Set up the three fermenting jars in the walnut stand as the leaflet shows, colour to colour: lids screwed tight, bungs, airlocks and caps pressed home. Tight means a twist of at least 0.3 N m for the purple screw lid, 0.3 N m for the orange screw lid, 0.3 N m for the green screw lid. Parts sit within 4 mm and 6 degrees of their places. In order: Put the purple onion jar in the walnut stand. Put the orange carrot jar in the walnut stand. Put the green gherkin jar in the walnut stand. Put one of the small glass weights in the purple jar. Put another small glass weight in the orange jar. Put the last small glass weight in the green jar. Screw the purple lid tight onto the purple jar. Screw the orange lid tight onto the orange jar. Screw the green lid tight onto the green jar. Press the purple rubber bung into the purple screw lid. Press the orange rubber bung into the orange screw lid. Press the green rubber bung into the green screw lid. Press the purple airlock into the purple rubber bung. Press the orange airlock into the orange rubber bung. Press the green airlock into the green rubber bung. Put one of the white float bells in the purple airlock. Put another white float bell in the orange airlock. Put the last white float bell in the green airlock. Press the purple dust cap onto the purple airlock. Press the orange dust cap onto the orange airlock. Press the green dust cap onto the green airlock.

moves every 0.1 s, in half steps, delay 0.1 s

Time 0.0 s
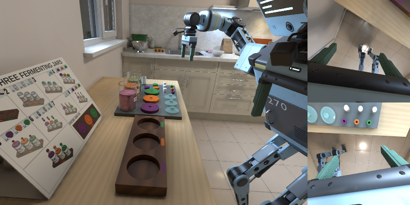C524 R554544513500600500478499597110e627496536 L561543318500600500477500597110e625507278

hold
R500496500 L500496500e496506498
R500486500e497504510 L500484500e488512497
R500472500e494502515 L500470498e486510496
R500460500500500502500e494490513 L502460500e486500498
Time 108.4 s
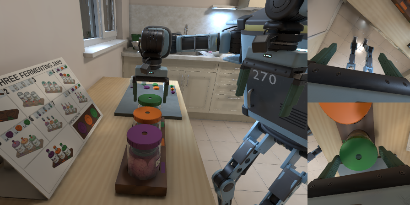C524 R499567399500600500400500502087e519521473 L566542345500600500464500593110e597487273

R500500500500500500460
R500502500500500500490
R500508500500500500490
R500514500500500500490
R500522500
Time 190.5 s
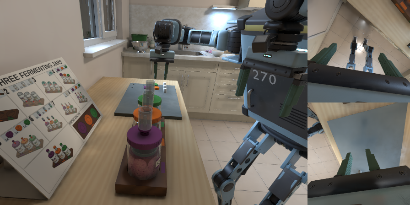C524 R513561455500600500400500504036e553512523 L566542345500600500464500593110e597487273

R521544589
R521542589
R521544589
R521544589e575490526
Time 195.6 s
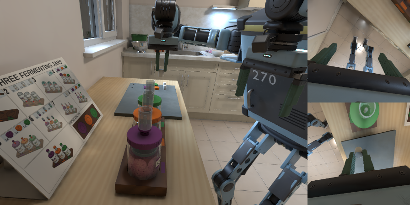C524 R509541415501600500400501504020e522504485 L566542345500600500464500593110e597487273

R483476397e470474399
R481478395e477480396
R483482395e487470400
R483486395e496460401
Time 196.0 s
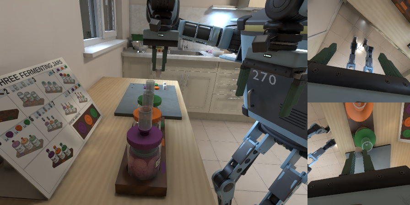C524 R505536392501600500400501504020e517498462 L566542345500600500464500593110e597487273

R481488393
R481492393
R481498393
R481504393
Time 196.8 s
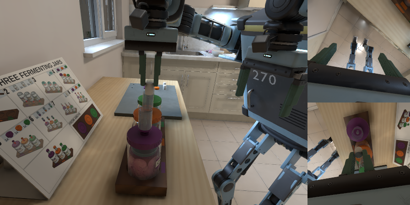C524 R497536347501600500400501504020e528495414 L566542345500600500464500593110e597487273

R493512473
hold
hold
hold
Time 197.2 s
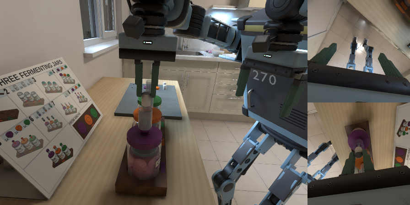C524 R496538342500600500400500504020e530496410 L566542345500600500464500593110e597487273

R500508500
R500514500
R500522500e496504501
R500526500
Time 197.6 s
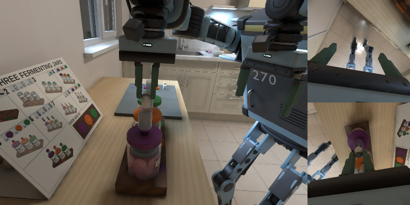C524 R496540342500600500400500504020e529497410 L566542345500600500464500593110e597487273

R500528500
R498526500
R498516500
hold
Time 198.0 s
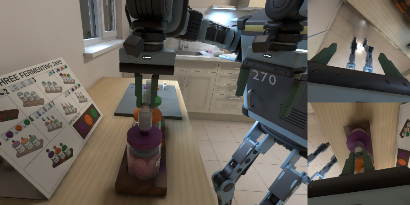C524 R496546341500600500400500504020e529500411 L566542345500600500464500593110e597487273

hold
hold
R500500500500500500510
hold
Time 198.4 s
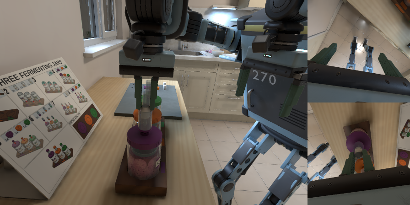C524 R496546341500600500400500504027e529500411 L566542345500600500464500593110e597487273

hold
hold
R501494508
R503484521
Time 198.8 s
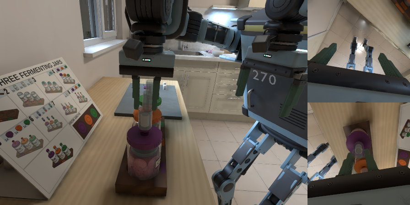C524 R496546342500600500400500504030e528500412 L566542345500600500464500593110e597487273

R506476545500500500506
R511478572
R514484593e460492606
R515488603e468492613
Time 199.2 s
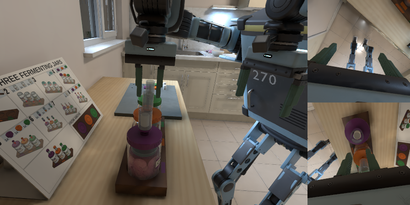C524 R499541359499600499400499504036e521498429 L566542345500600500464500593110e597487273

R517492607e477496618
R518498609e485500615
R519500607
R517504607
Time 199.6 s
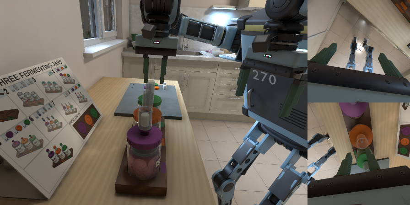C524 R502540380499600499400499504036e517497454 L566542345500600500464500593110e597487273

R517508607
R517510607
R517512607
R517514607e531508603
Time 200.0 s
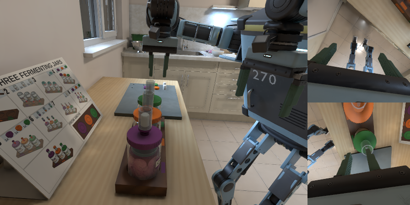C524 R506543406499600499400499504036e520501478 L566542345500600500464500593110e597487273

R517516605
R517516605
R517520605
R517522605
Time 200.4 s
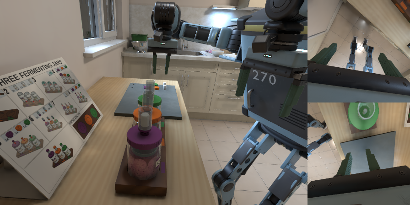C524 R510546426500600499400500504036e530504500 L566542345500600500464500593110e597487273

R515524603
R515526601
R515530601
R515530601
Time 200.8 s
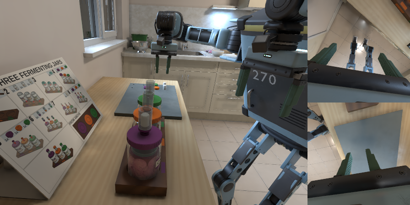C524 R513552449500600499400500504036e546509518 L566542345500600500464500593110e597487273

R515532601
R516534599
R516538599
R514540597
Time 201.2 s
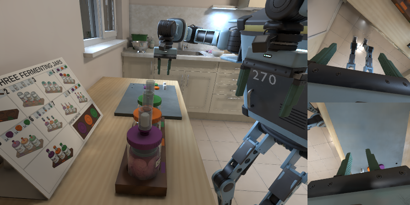C524 R517559471500600500400500504036e566510530 L566542345500600500464500593110e597487273

R514542595e583508531
R514544595e582510524
R514546595
R514548595
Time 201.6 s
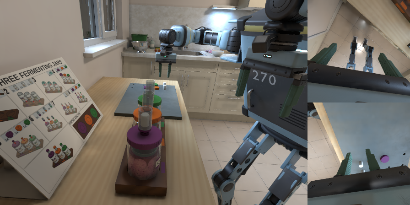C524 R520569493500600500400500504036e584512536 L566542345500600500464500593110e597487273

R513548590
R512546580e548500506
R509542570e532506502
R509536560
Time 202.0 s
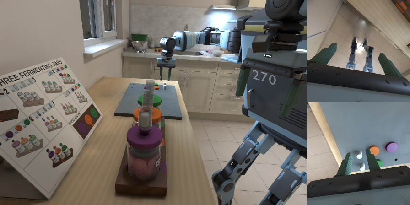C524 R523579511500600500400500504036e594511537 L566542345500600500464500593110e597487273

R507526539
R502510516
hold
hold
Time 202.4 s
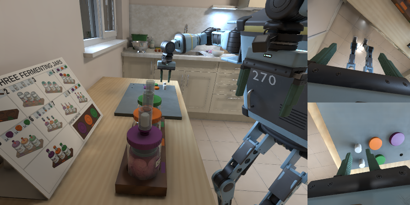C524 R524583516500600500400500504036e596511537 L566542345500600500464500593110e597488273

R500514498
R502530500
R500534500
R498528500
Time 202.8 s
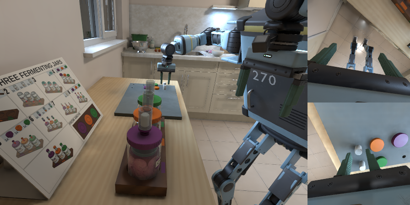C524 R524588516500600500400500504036e595511537 L566542345500600500464500593110e597488273

R500516500
hold
hold
R500500498500500500495
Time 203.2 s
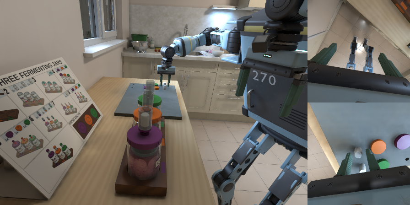C524 R524590516500600500400500504036e594511537 L566542345500600500464500593110e597488273

hold
R500500500500500500495
hold
R500500500500500500495
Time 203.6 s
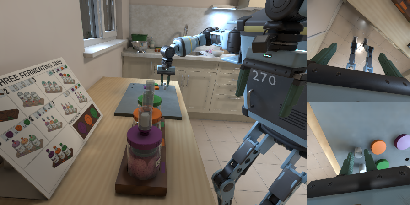C524 R524590516500600500400500504028e594511537 L566542345500600500464500593110e597488273

hold
R500500500500500500495
hold
R500500500500500500495
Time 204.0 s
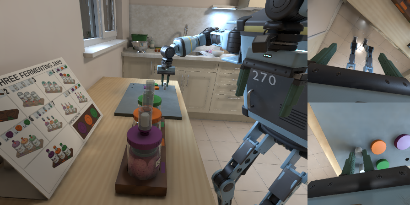C524 R524590516500600500400500504020e594511537 L566542345500600500464500593110e597488273

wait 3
R499476496
R498452488
R494436465e496506499
R489428442
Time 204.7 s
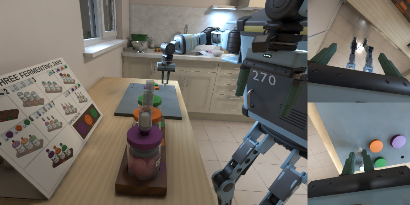C524 R524581512500600500400500505020e595511537 L567542345500600500464500593110e597487273

R485430426
R486438416
R485444411
R484448407
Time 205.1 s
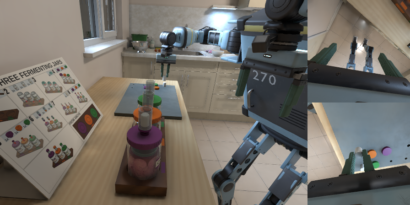C524 R520567494500600500400500504020e585511536 L566542345500600500464500593110e597487273

R484452407
R484454407
R482456403
R482458403
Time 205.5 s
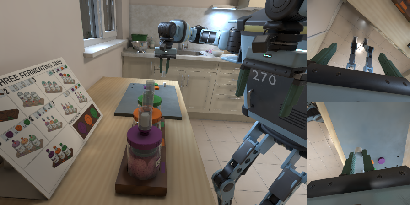C524 R516556473500600500400500504020e567510530 L566542345500600500464500593110e597487273

R482462403
R482464401e410486446
R482466401e413480437
R480466401e418478431
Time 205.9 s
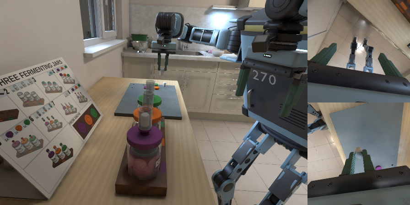C524 R512548451500600500400500505020e547508518 L566542345500600500464500593110e597487273

R481470399
R483472399
R483472399
R483476399
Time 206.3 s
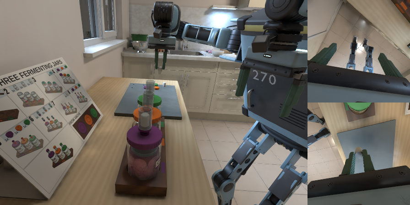C524 R508541429500600500400500504020e530504500 L566542345500600500464500593110e597487273

R481478397e451476409
R481480395
R481482397
R481486397
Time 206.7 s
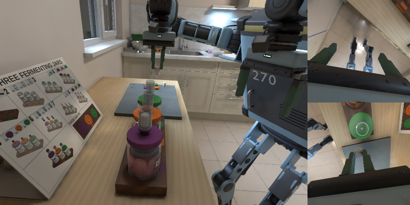C524 R504537406501600500400501504020e521499478 L566542345500600500464500593110e597487273

R481490395
R481496395e487486400
R481502399e494488404
R482506407
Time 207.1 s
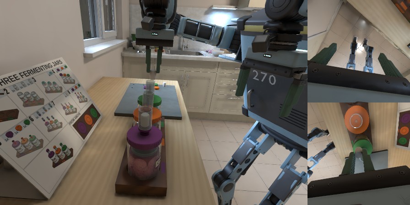C524 R500536383501600500400501505020e517496455 L566542345500600500464500593110e597487273

R485512424
R489512446
R493508473
hold
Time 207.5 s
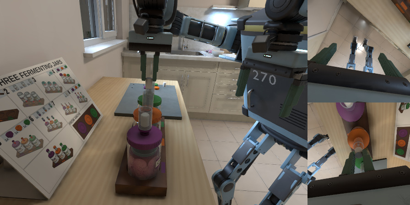C524 R497538370500600500400500504020e518497443 L566542345500600500464500593110e597487273

hold
hold
R500506500
R500514500
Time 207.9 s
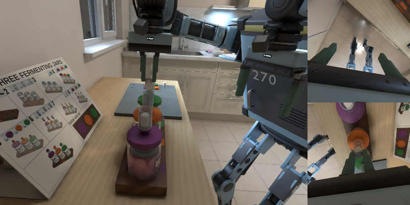C524 R497538370500600500400500504020e518497443 L566542345500600500464500593110e597487273

R500522500
R500526500
R500528500
R500526500
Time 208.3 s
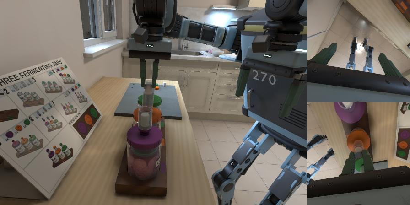C524 R497544370500600500400500504020e517500443 L566542345500600500464500593110e597487273

R500516500
R500506500
hold
hold
R500500500498500500510
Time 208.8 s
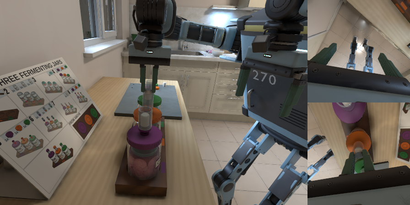C524 R497546370500600500400500504020e517502444 L566542345500600500464500593110e597487273

hold
R500500500500500500500
hold
R502498502
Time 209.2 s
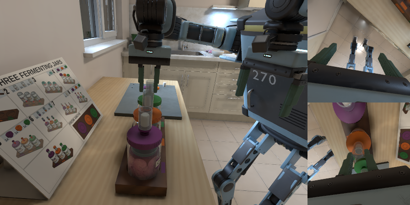C524 R497546370500600499400500504030e517502444 L566542345500600500464500593110e597487273

R502488512
R504480529500500500506
R509480558e499486558
R514484582e500490581
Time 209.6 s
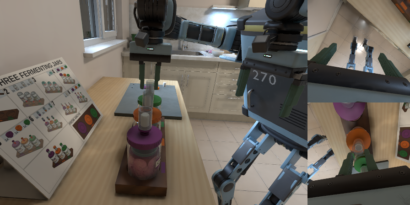C524 R498543375500600499400500504036e517500451 L566542345500600500464500593110e597487273

R516490597e504498593
R517498603e511504602
R517504605
R519508605
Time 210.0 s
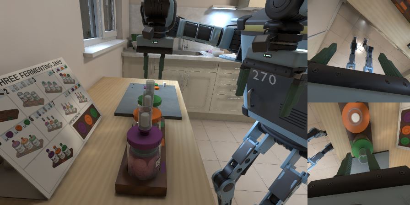C524 R502542396500600499400500504036e519501473 L566542345500600500464500593110e597487273

R519510603
R517514603
R517518603
R517520603e553512591
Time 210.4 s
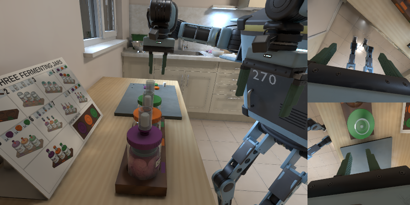C524 R506544419500600499400500504036e527505495 L566542345500600500464500593110e597487273

R517522601e559512588
R517524601e564514581
R515528601e571516578
R515526601
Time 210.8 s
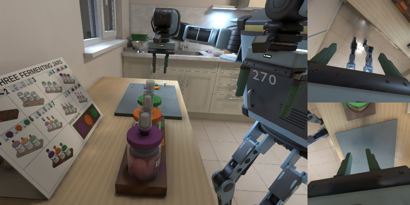C524 R510549442500600499400500504036e542507514 L566542345500600500464500593110e597487273

R518528599
R518530599
R516532599
R516534599
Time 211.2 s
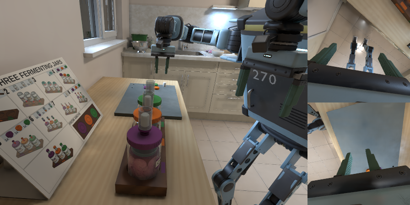C524 R514556464500600499400500504036e561510528 L566542345500600500464500593110e597487273

R516534597
R516534597e581508530
R516536597
R514538597
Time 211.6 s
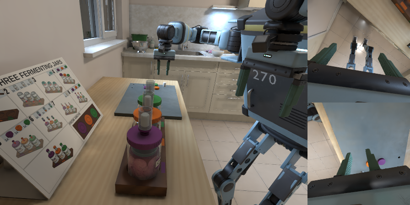C524 R517564486500600499400500504036e579511535 L566542345500600500464500593110e597487273

R516538597
R516538597
R516540595e552502505
R514540593e546506504
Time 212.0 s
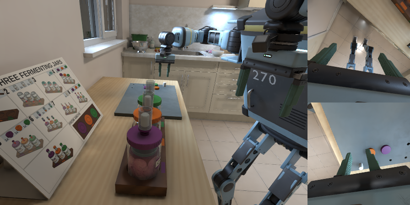C524 R521572507500600499400500504036e593511537 L566542345500600500464500593110e597488273

R514536584e536504503
R511532574e524498501
R510532564e516500500
R507526553e512502500
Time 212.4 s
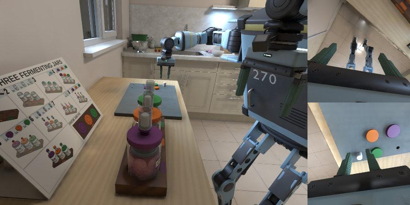C524 R524580525500600499400500504036e599511537 L566542345500600500464500593110e597487273

R504512533
R503504510
hold
hold
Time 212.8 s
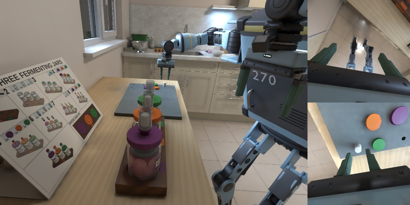C524 R525583531500600500400500504036e600511537 L566542345500600500464500593110e597487273

R500516500
R500530500
R500532500
R500528500
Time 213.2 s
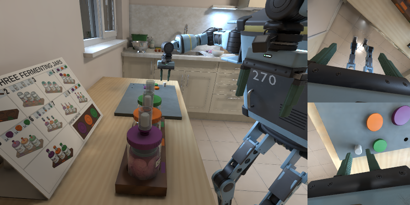C524 R525587531500600500400500504036e598511537 L566542345500600500464500593110e597488273

R500516500
hold
R500500500
R500500500500500500495
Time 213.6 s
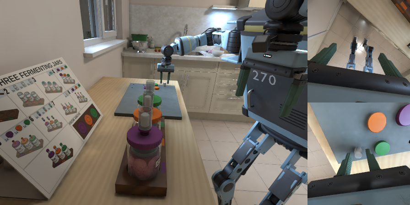C524 R525590531500600500400500504036e598511537 L566542345500600500464500593110e597487273

hold
R500500500500500500495
R500500500500500500495
R500500500500500500495
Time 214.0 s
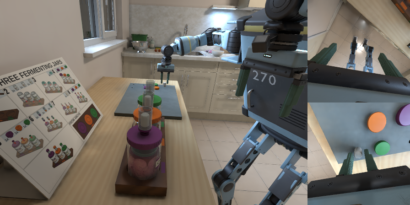C524 R525590531500600500400500504026e598511537 L566542345500600500464500593110e597487273

R500500500500500500495
R500500500500500500495
R500500500500500500495
hold
R500500500500500500495
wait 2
R499480494
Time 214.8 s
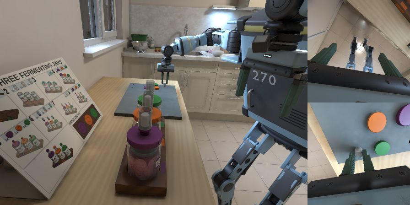C524 R525590531500600500400500504020e598511537 L566542345500600500464500593110e597487273

R496460485
R493448461e502502500
R490442436
R486442422
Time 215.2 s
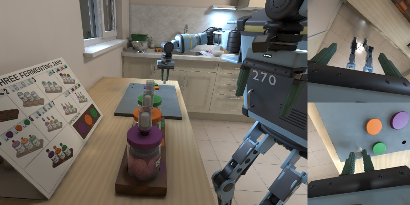C524 R524581525500600500400500504020e598511537 L566542345500600500464500593110e597488273

R483448413
R483452409
R483454409
R482458407
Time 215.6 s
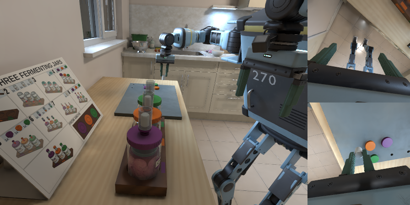C524 R520569505500600500400500505020e589510536 L566542345500600500464500593110e597488273

R482460405
R482460405
R482462405500500500500
R482464405
